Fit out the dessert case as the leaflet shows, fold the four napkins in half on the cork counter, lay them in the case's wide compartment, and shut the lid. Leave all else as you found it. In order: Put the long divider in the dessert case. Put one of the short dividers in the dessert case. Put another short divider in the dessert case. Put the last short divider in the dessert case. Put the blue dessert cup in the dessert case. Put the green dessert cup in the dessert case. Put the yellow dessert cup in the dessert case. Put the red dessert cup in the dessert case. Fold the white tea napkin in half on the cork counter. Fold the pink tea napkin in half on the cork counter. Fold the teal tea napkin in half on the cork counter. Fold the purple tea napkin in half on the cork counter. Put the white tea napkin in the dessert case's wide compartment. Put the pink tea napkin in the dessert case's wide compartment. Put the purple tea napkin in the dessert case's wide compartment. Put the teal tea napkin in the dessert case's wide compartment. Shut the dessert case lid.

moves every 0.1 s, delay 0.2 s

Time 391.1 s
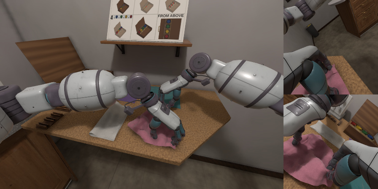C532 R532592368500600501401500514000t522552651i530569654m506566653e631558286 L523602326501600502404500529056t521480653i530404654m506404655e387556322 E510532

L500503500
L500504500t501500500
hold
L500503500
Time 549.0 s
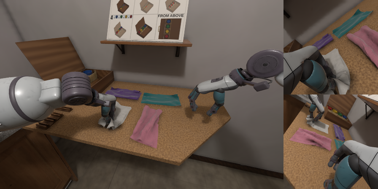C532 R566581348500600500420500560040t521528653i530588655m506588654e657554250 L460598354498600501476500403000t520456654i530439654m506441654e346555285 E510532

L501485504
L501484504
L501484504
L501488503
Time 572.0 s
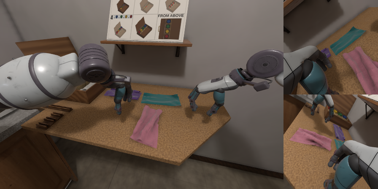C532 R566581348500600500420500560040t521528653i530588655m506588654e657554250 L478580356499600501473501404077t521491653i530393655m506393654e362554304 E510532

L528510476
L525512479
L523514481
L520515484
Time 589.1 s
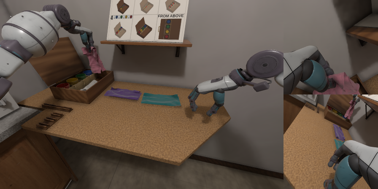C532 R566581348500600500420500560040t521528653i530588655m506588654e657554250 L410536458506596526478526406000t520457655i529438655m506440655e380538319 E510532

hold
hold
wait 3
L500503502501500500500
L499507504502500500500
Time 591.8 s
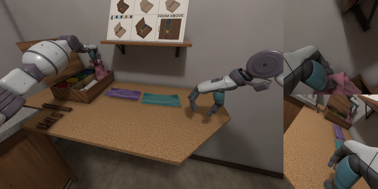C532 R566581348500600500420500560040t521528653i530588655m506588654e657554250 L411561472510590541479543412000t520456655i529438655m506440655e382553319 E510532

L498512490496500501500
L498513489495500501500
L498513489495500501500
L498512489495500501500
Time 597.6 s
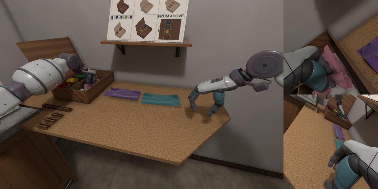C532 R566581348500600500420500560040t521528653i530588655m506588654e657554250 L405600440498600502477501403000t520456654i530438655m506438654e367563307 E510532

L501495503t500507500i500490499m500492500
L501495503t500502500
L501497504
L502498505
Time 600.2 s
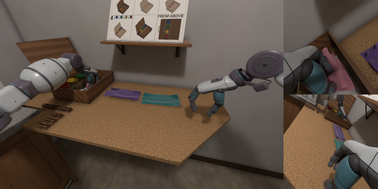C532 R566581348500600500420500560040t521528653i530588655m506588654e657554250 L406601445498600502477501403026t521465653i530419654m506419654e372563311 E510532

L500503500
hold
Lt500502500i500499500m500499500
L500503499t501506500i500495500m500495500
L499503498t501511500i500492500m500492500
L499502497t501516499i500488500m500490500
L499502497t500520499i500485500m500489500
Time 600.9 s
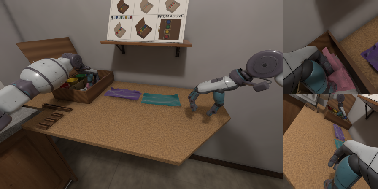C532 R566581348500600500420500560040t521528653i530588655m506588654e657554250 L406601445498600502477501403028t521465653i530418654m506417654e372563311 E510532

L499502496t500521499i500483500m500489501
L499502496t500521499i500482499m500489500
L499502497t500519498i500482498m500488500
L499502498t500518498i500483498m500485500
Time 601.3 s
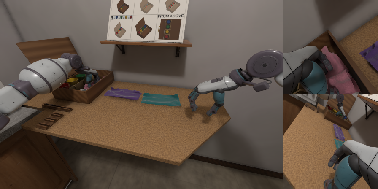C532 R566581348500600500420500560040t521528653i530588655m506588654e657554250 L406601444498600502477501403061t522485652i530402654m506404654e370563310 E510532

L499502497t500515498i500487499m500483499
L499502497t500508500i500500502m500485500
L499502497t500502501i500506502m501489500
L499501497t499492503i500509502m500502501
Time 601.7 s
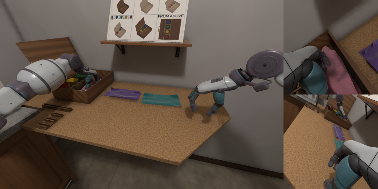C532 R566581348500600500420500560040t521528653i530588655m506588654e657554250 L406601443498600502477501403097t522504651i530382653m506392654e369564309 E510532

L499502497t500484503i500509501m500509501
L499502497t500480502i500510500m500511500
L499503497t500481501i500509500m500509500
L499503497i500506500
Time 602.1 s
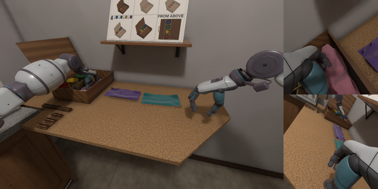C532 R566581348500600500420500560040t521528653i530588655m506588654e657554250 L405601442498600502477502403101t522506652i530386655m506383654e368564307 E510532

L499503498i500504500m500505500
L500503498t500496500m500505500
L500503497
L499503497t501499500i500502500m500503500
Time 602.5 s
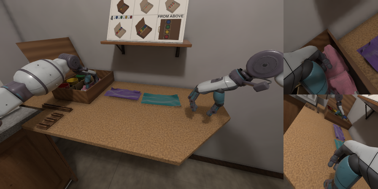C532 R566581348500600500420500560040t521528653i530588655m506588654e657554250 L405601440498600501477501403074t521489654i530396655m506393654e367564307 E510532

L498502497m500503500
L499502497
L499502497i500502500m500502500
L499503497
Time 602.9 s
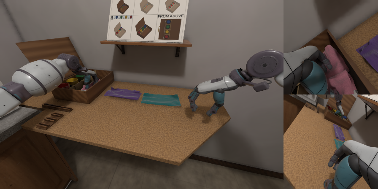C532 R566581348500600500420500560040t521528653i530588655m506588654e657554250 L405601439498600501477501403067t521486654i530398655m506398654e366564306 E510532

L499502498m500501500
Lt500501500m500501500
hold
Lm500501500
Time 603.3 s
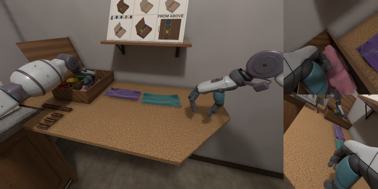C532 R566581348500600500420500560040t521528653i530588655m506588654e657554250 L404601438498600501477501403065t521486654i530400655m506400654e365564305 E510532

hold
Lm500501500
Li500501500
hold
hold
Lt500500499
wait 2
Lt500500501
Lt500499501i501500500m500499500
L500502500499500500500i500499500m500498500
Li500498500m500497500
L501502501499500500500t500504500i500495500m500494500
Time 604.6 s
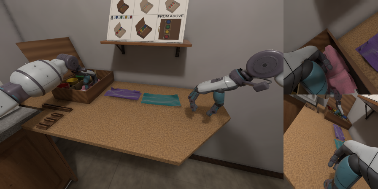C532 R566581348500600500420500560040t521528653i530588655m506588654e657554250 L404601438498600502477501403065t521486653i530400655m506401654e365564305 E510532

L501502502t500509499i500490499m500490500
L501502504t500514499i500486499m500486500
L501501504t500517499i500483499m500483500
L501501504t500514500i500483499m500481500
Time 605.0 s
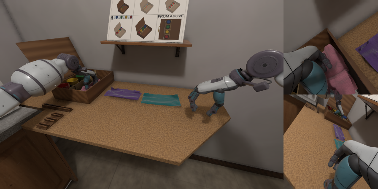C532 R566581348500600500420500560040t521528653i530588655m506588654e657554250 L404601438498600500477500403077t521490653i530393654m506394654e366564305 E510532

L501502503t500507500i500493500m500484499
L501502503t500501501i500501501
L501502503
L500501503m500499500
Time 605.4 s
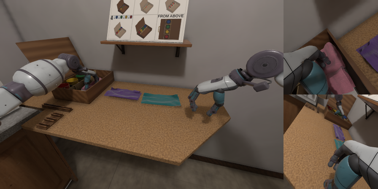C532 R566581348500600500420500560040t521528653i530588655m506588654e657554250 L405601439498600500477500403110t521506653i530376654m506375654e367564306 E510532

L501501503i500502500m500502500
L501501503i500502500m500503501
L501502503m500504501
L501502503m500504501
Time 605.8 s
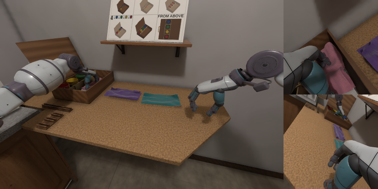C532 R566581348500600500420500560040t521528653i530588655m506588654e657554250 L405601440498600501477500403108t521505654i530380655m506373653e368564307 E510532

L501502503m500504501
L501502504m500504501
Lt500498500i500502500m500502500
L500502502t500493501i500506501m500502500
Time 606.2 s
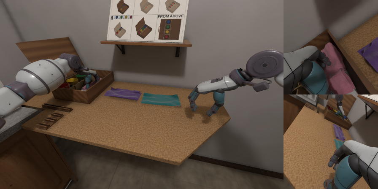C532 R566581348500600500420500560040t521528653i530588655m506588654e657554250 L405601442498600501477501403105t521505654i530381655m506378654e369564308 E510532

Lt501489501i500508501m500503500
Lt500492501i500506501
Lt500498500i500502500
hold
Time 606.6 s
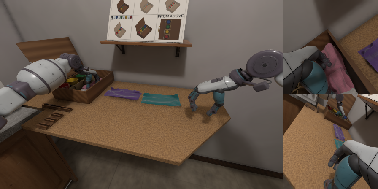C532 R566581348500600500420500560040t521528653i530588655m506588654e657554250 L406601442498600501477501403096t521499654i530385655m505381654e369564309 E510532

Lt500503499
Lt500503499i500500499
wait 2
L500495500i500501500m500502500
L500491500i500500501
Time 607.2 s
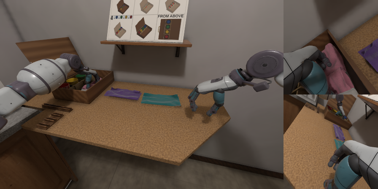C532 R566581348500600500420500560040t521528653i530588655m506588654e657554250 L406601442498600501477501403095t521499654i530387654m505382654e369564309 E510532

L500492500t500501500i500498500m500501500
Lt500502500i500496500
hold
L499500500
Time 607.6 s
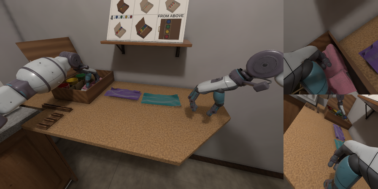C532 R566581348500600500420500560040t521528653i530588655m506588654e657554250 L406599442498600500477500403095t521500653i530386655m505383654e370563309 E510532

hold
hold
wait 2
L500496499
L500491498
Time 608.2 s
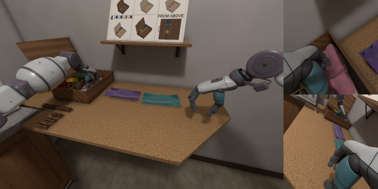C532 R566581348500600500420500560040t521528653i530588655m506588654e657554250 L405599442498600500477500403098t521501653i530383655m505383654e370563309 E510532

L500483496
L500479494t500499500i500502500m500502500
L500477492t500496500i500505500m500506500
L499477491t500492500i500508500m500509500
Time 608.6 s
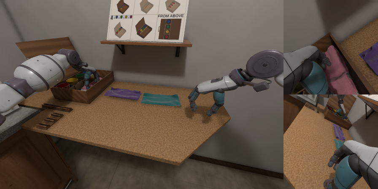C532 R566581348500600500420500560040t521528653i530588655m506588654e657554250 L405595441498600500477500403098t521501653i530383655m505383654e369562309 E510532

L499476489500501500500t500490500i500510500m500510500
L499475486500501501500t500489500i500505500m500505500
L499475485500502501500t500497500i500505500m500505500e489488492
L499475484500502501500t500497500i500504500e490489493
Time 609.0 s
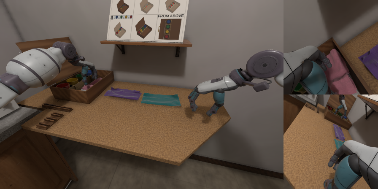C532 R566581348500600500420500560040t521528653i530588655m506588654e657554250 L405584437498600501477500403079t521493653i530393655m506393654e367559307 E510532

L502478483500503501500t500501500i500501500m500501500e491492493
L505483484500504501500t500495500i500503500m500501500e492495493
L504490490500504500500t500499500i500501500m500501500
Lt500499500i500502500
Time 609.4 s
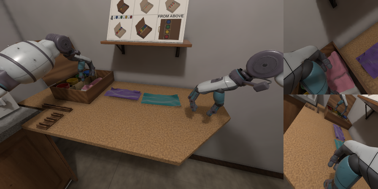C532 R566581348500600500420500560040t521528653i530588655m506588654e657554250 L405575430496600501473500404073t521489653i530396655m506396654e362555304 E510532

Lt500494500i500505500m500503500
Lt500499500i501500500m500501500
L502500498500501500500i500499500
L511498490500505501500m500499500
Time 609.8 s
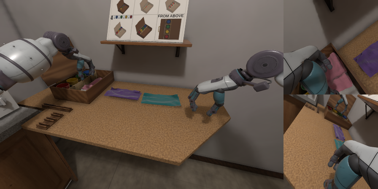C532 R566581348500600500420500560040t521528653i530588655m506588654e657554250 L406573429496600502471500404068t521486654i530399655m506397654e361554303 E510532

L520497482501510503500t500502500
L526498477502514503500
L528500476502516503500
L529501476501516503500
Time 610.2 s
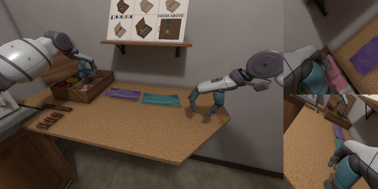C532 R566581348500600500420500560040t521528653i530588655m506588654e657554250 L411572424494600503462501408068t521486653i530398655m506398654e360555302 E510532

L529500477501516503500
L529500476501516502500e496500496
L528501476501516502500
L528501476502516503500
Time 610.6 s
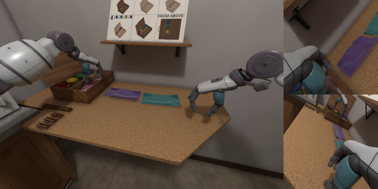C532 R566581348500600500420500560040t521528653i530588655m506588654e657554250 L423572414490599508442501419069t521487653i530398655m506397654e358556299 E510532

L528502478502516503500
L527503483502516502500
L526505488502516501500
L526507492503516501500
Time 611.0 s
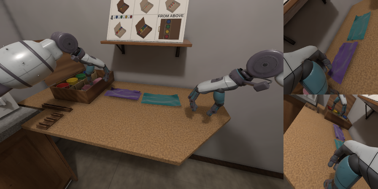C532 R566581348500600500420500560040t521528653i530588655m506588654e657554250 L435573405488598513425500434069t521487653i530398655m506397654e357557298 E510532

L525509494503515501500
L524509495503515501500e507504506
L523509496503516501500e507503506
L523508496504516501500
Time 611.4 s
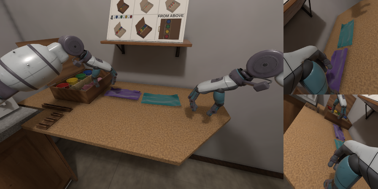C532 R566581348500600500420500560040t521528653i530588655m506588654e657554250 L445576402490597520412501452069t521487653i530398655m506397654e359559300 E510532

L524510496504516501500
L524510496504515501500
L524510496503515501500
L523509497503515501500
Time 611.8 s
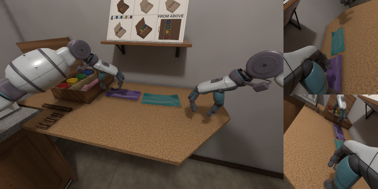C532 R566581348500600500420500560040t521528653i530588655m506588654e657554250 L454579401493596526405501470069t521487653i530398655m506397654e362562302 E510532

L523509498504515501500
L522510502504514501500
L520511507503513500500
L519511514502512500500
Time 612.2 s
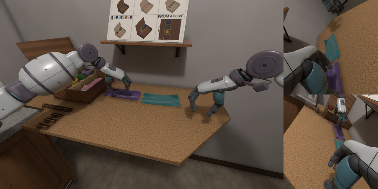C532 R566581348500600500420500560040t521528653i530588655m506588654e657554250 L465583400498594533400500494069t521487653i530398655m506397654e367565306 E510532

L519512517502511500500e521504515
L519512518502510500500
L518512519503510499500
L518512519503510499500
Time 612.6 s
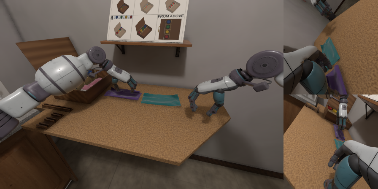C532 R566581348500600500420500560040t521528653i530588655m506588654e657554250 L473588406504593536401500511069t521487653i530398655m506397654e375568312 E510532

L517512518502509500500
L515512516500507501500
L512511514498505501500
L508511511495503502500
